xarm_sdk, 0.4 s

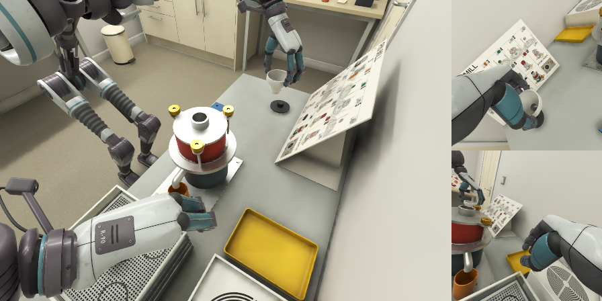R 857 -357 180, 15 46 -88, 69 58 43, 15, tips 21 40 153, 30 76 154, 6 75 154. L 811 206 159, 0 0 -100, -94 34 0, 71, tips 22 -13 153, 34 -104 155, 9 -104 155. Base. Camera 978 -442 540, -31 55 -77, 86 50 1
right.set_servo_cartesian([856.9, -356.9, 180.0, 154.1, -13.3, 136.6])
right.set_gripper_position(105)
right.move_thumb(21.4, 40.3, 153.4)
right.move_index(29.7, 75.6, 154.2)
right.move_middle(6.0, 75.3, 154.1)
left.set_servo_cartesian([810.8, 206.5, 158.8, -179.8, 0.1, -110.0])
left.set_gripper_position(509)
left.move_thumb(21.7, -12.5, 153.4)
left.move_index(33.6, -103.9, 154.7)
left.move_middle(8.8, -104.3, 154.6)
base.move(0.0, 0.0, 0.0)

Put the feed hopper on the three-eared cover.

right.set_servo_cartesian([856.7, -357.1, 180.0, 154.1, -13.3, 136.6])
right.set_gripper_position(106)
right.move_thumb(21.6, 40.3, 153.4)
right.move_index(29.7, 75.5, 153.9)
right.move_middle(6.0, 75.6, 154.4)
left.set_servo_cartesian([795.1, 121.5, 216.5, -179.8, 0.1, -109.9])
left.set_gripper_position(402)
left.move_thumb(21.9, -21.7, 153.2)
left.move_index(33.8, -99.1, 154.6)
left.move_middle(8.7, -99.7, 154.2)
